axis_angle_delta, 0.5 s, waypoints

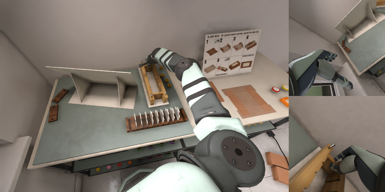R 714 -428 86, 15 -7 -99, 93 -32 16, 2, tips 13 29 104, 13 49 105, 6 38 53, -8 36 47. L 390 341 351, -1 0 -100, -97 25 1, 81, tips 13 10 103, 18 -89 104, 3 -89 105, -11 -90 102. Base. Head -31 53. Camera 118 -39 673, 51 -31 -80, -51 -86 0

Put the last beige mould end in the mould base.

right position: 0.0 0.0 0.0; gripper: 0.5; thumb: 0.0 -0.3 0.0; index: 0.0 0.3 0.0; middle: 0.0 0.0 0.0; ring: 0.0 0.0 0.0
left position: 0.0 0.0 0.0
base: 0.0 0.0 0.0
head: -0.1 0.0
